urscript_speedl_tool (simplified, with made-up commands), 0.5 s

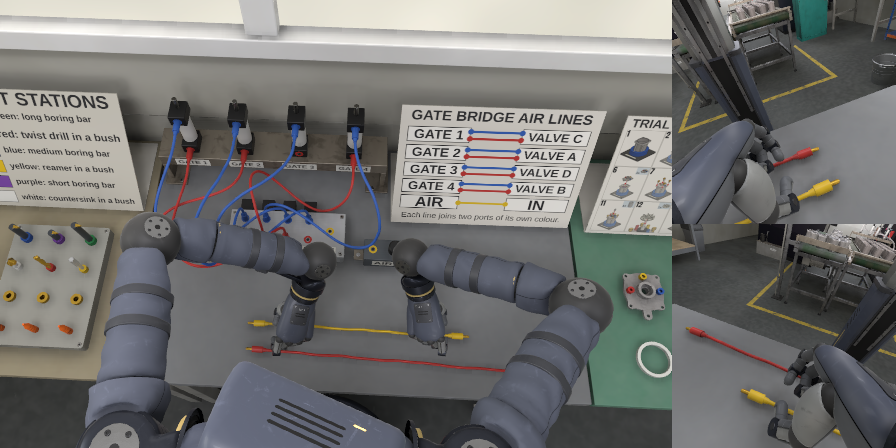R 230 1149 247, 41 91 -2, -5 0 -100, 11, tips 18 29 106, 18 65 108, 7 43 74, -10 40 66, -21 39 59. L -134 1149 248, -41 91 2, 5 0 100, 10, tips 17 -29 106, 18 -65 108, 7 -44 74, -10 -40 66, -21 -39 60. Base. Camera 1191, 0 92 40, 100 0 0

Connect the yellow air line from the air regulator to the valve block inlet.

right: speedl(in_tool([0.033, -0.001, 0.068, 0.00, 0.00, 0.00]), a=5)
right: rq_move(225)
right: set_thumb([0.000, 0.000, 0.000])
right: set_index([0.000, 0.000, 0.000])
right: set_middle([0.000, 0.000, 0.000])
right: set_ring([0.000, 0.000, 0.000])
right: set_little([0.000, 0.000, 0.000])
left: speedl(in_tool([0.040, 0.047, 0.073, 0.00, 0.00, 0.00]), a=5)
left: rq_move(229)
left: set_thumb([0.000, 0.000, 0.000])
left: set_index([0.000, 0.000, 0.000])
left: set_middle([0.000, 0.000, 0.000])
left: set_ring([0.000, 0.000, 0.000])
left: set_little([0.000, 0.000, 0.000])
set_base([0.000, 0.000, 0.000])
